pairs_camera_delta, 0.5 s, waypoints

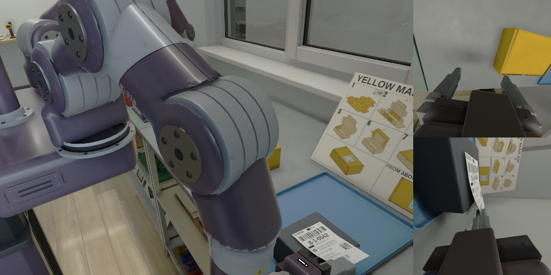R 232 221 491, 87 -9 49, 5 -96 -27, 0. L -42 -154 1082, 17 95 28, 42 19 -89, 94. Base. Camera 1323, -6 -88 -48

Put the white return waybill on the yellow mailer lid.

R: position x=-10 y=-54 z=-12 rotation rx=-0.1 ry=+0.1 rz=-0.1 | L: position x=+0 y=+0 z=+1 rotation rx=-0.2 ry=+0.0 rz=-0.2 | base forward=+0 left=+0 turn_left=+0.0
